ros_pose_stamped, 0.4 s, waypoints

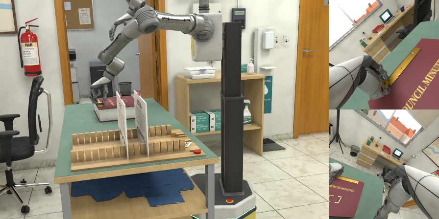R 557 77 1283, 0 0 -100, 100 0 0, 104, tips 9 -10 133, 25 112 135, 7 113 135, -11 113 131. L 659 341 947, 0 1 -100, -100 -4 0, 17, tips 16 -33 134, 26 -65 135, 7 -67 136, -11 -46 60. Base. Camera 211 2231 1333, 5 -97 -23, -100 -4 -3
right_pose: {position: {x: 0.5568, y: 0.0769, z: 1.2834}, orientation: {x: 0.707, y: 0.707, z: -0.001, w: 0.000}}
right_gripper: {position: 0.1037}
right_thumb: {thumb_x: 0.0088, thumb_y: -0.0100, thumb_z: 0.1331}
right_index: {index_x: 0.0249, index_y: 0.1122, index_z: 0.1349}
right_middle: {middle_x: 0.0065, middle_y: 0.1127, middle_z: 0.1353}
right_ring: {ring_x: -0.0114, ring_y: 0.1131, ring_z: 0.1314}
left_pose: {position: {x: 0.6587, y: 0.3408, z: 0.9472}, orientation: {x: -0.721, y: 0.693, z: 0.005, w: 0.002}}
left_gripper: {position: 0.0165}
left_thumb: {thumb_x: 0.0157, thumb_y: -0.0333, thumb_z: 0.1341}
left_index: {index_x: 0.0261, index_y: -0.0648, index_z: 0.1355}
left_middle: {middle_x: 0.0072, middle_y: -0.0672, middle_z: 0.1360}
left_ring: {ring_x: -0.0111, ring_y: -0.0464, ring_z: 0.0601}
base: {forward: 0.0000, left: 0.0000, turn_left: 0.000}

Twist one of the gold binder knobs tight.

right_pose: {position: {x: 0.5572, y: 0.0760, z: 1.2833}, orientation: {x: 0.707, y: 0.707, z: -0.001, w: 0.000}}
left_pose: {position: {x: 0.6586, y: 0.3410, z: 0.9472}, orientation: {x: -0.705, y: 0.709, z: 0.000, w: 0.001}}
left_gripper: {position: 0.0198}
left_thumb: {thumb_x: 0.0154, thumb_y: -0.0309, thumb_z: 0.1346}
left_index: {index_x: 0.0261, index_y: -0.0659, index_z: 0.1354}
left_middle: {middle_x: 0.0072, middle_y: -0.0681, middle_z: 0.1356}
left_ring: {ring_x: -0.0111, ring_y: -0.0454, ring_z: 0.0611}
base: {forward: 0.0001, left: -0.0001, turn_left: 0.000}
